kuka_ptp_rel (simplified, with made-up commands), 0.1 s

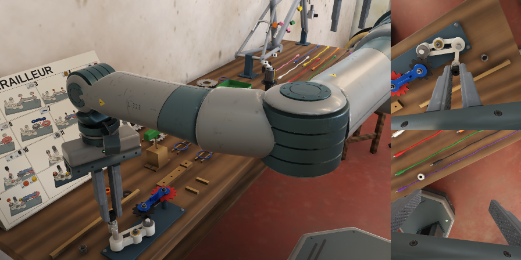R joints 122 95 -93 130 -72 113 -106, 326 -500 1009, 0 0 -100, -56 -83 0, 128. L joints 51 88 -53 89 88 -88 159, 457 694 846, 0 0 -100, 37 93 0, 15. Torso joints 614. Base. Camera 3 1075 1323, 49 -74 -46, -83 -56 0

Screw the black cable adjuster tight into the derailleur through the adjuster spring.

L: PTP_REL {A1 -0.26, A2 -0.02, A3 0.28, A4 -0.02, A5 0.00, A6 -0.03, A7 -11.91}
L: GRIP(0.0)
